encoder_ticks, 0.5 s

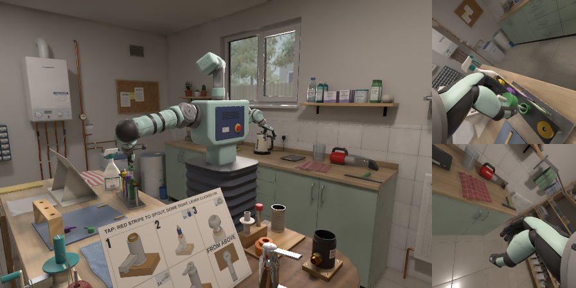R joints 58 15 105 139 -40 -94 23, 31 -561 290, 0 0 -100, -72 -69 0, 40, tips 12 13 104, 18 66 105, 3 66 105. L joints -28 81 6 130 77 -49 25, 300 363 212, -1 -2 -100, -92 39 0, 25, tips 13 -19 104, 18 -57 106, 4 -57 105. Torso joints 455. Base. Camera -973 1001 571, 69 -70 -17, -71 -70 -1
2711,2216,3240,3633,1597,982,2307,40,12,13,104,18,66,105,3,66,105,1732,2964,2112,3533,2926,1491,2334,25,13,-19,104,18,-57,106,4,-57,105,455,0,0,2048

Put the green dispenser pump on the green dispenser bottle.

2711,2216,3240,3633,1597,983,2307,40,12,13,104,18,66,105,3,66,105,1787,2884,1996,3478,2839,1512,2296,10,14,-32,102,18,-48,104,4,-52,104,455,0,0,2048
